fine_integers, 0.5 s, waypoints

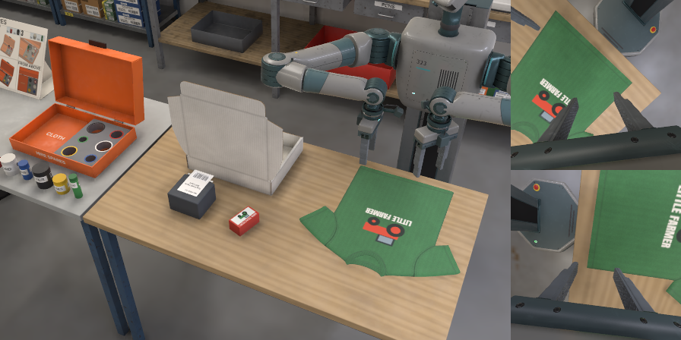R 412 -138 886, 0 0 -100, 100 0 0, 76. L 481 80 952, 0 0 -100, -77 64 0, 76. Base. Camera 1947 244 2183, -66 -36 -66, -45 89 -3
41216,-13846,88561,-22177,-22196,-17,7592,48148,8048,95227,-13289,28430,-33,7601,0,0,0

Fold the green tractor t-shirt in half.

41201,-13881,87508,-22178,-22204,-27,5948,44191,12007,90379,-18662,25310,36,6004,1,-12,-2
